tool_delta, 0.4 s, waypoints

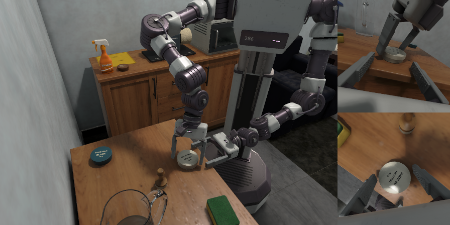R 61 610 557, -11 93 -34, -95 0 30, 95. L 117 626 589, -91 0 -42, -42 0 91, 97. Camera 642, -1 58 81, 100 1 0

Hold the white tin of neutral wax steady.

R499499500500500500476 L501500499500500500500
